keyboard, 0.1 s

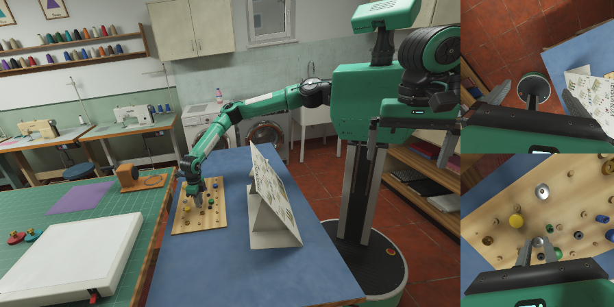R -231 652 843, 0 100 0, 27 0 96, 24. L 340 258 417, 0 100 0, -86 0 50, 110. Base. Camera 1511, -5 44 90, 99 12 0

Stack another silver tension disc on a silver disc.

R> d5 r9 w13 x24
